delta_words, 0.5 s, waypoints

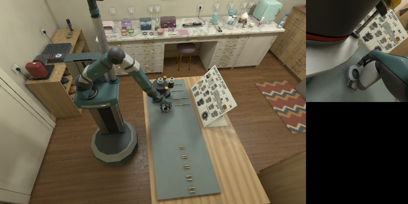R 100 1007 738, 1 100 -9, 100 0 8, 31, tips 15 15 124, 16 78 125, 6 43 69. Base. Camera 1921, 0 78 63, 100 0 0

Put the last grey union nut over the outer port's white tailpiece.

R up 26 tipaway 0 close 15t501514498i501487498m500500496 B500500500
